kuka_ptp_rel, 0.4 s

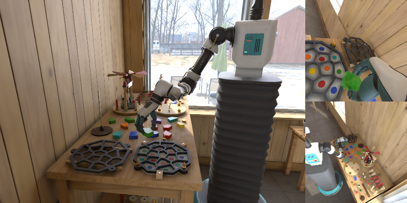R joints 4 28 96 4 -70 42, 455 -447 92, 0 0 -100, 80 -60 0, 41, tips 15 17 124, 24 71 125, 7 74 125, -10 43 56, -22 41 51. Torso joints 461. Base. Camera 1229 -103 489, -89 -36 -29, -37 93 0

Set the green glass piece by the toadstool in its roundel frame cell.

PTP_REL {A1 7.30, A2 -7.09, A3 -9.62, A4 -12.68, A5 -3.80, A6 11.32}
GRIP(26.2)
